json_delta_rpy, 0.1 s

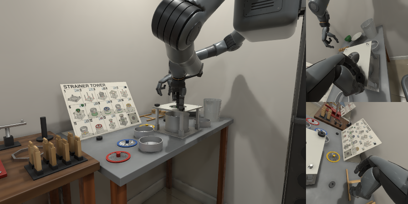R 625 -225 186, -1 -2 -100, 67 74 -2, 40, tips 16 18 123, 26 75 124, 6 75 125, -13 40 67. L 371 21 161, -3 2 -100, -54 84 3, 36, tips 16 -21 124, 26 -73 125, 6 -73 124, -13 -40 66. Base. Camera -35 775 312, 60 -79 -15, -80 -61 0

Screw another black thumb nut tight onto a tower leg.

{"right": {"grip": 0.43}, "left": {"position": {"x": 1.0, "y": -0.1, "z": 0.1}, "rotation": {"roll": -0.2, "pitch": -0.6, "yaw": 10.3}}}
